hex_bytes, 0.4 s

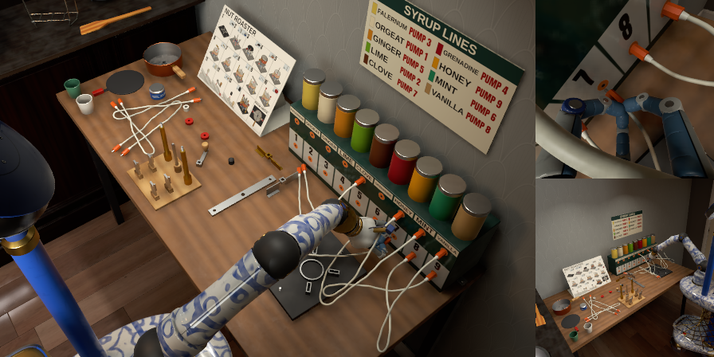R 320 1268 839, 63 77 12, -54 54 -64, 1, tips 0 -8 129, 9 1 134, -9 1 134. Base. Camera 1324, 0 76 65, 100 0 0

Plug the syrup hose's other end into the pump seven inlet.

81980281A80D80A801F51800800800800800800800800800800800800
